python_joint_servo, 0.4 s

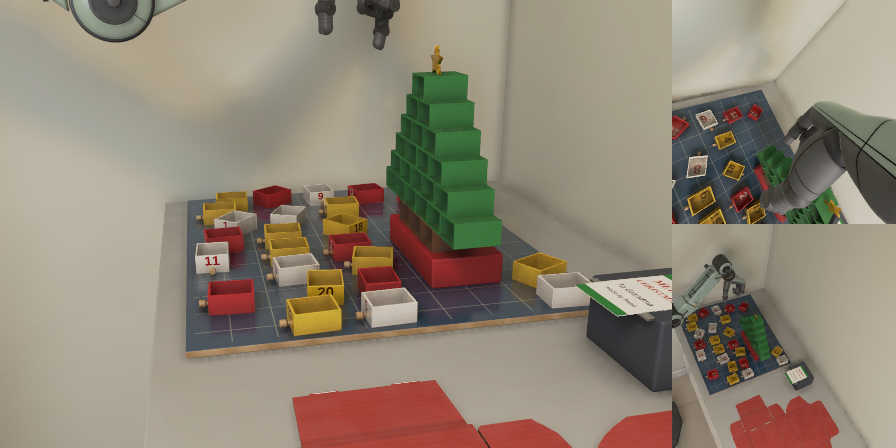R joints -6 46 88 2 -110 -20, 729 78 315, -18 -21 -96, 89 39 -25, 55, tips 20 4 149, 20 104 150, 8 53 90, -14 48 80. Torso joints 723. Base. Camera 460 -938 363, 22 93 -31, 97 -23 -1
arm.servo_j([-0.102, 0.798, 1.534, 0.031, -1.922, -0.353])
arm.gripper.move(0.055)
arm.move_thumb(0.020, 0.004, 0.149)
arm.move_index(0.020, 0.104, 0.150)
arm.move_middle(0.008, 0.053, 0.090)
arm.move_ring(-0.014, 0.048, 0.080)
torso.move(0.723)
base.move(0.000, 0.000, 0.000)

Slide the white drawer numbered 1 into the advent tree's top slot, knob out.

arm.servo_j([-0.091, 0.860, 1.281, -0.019, -1.875, -0.849])
arm.gripper.move(0.035)
arm.move_thumb(0.020, 0.018, 0.149)
arm.move_index(0.020, 0.092, 0.150)
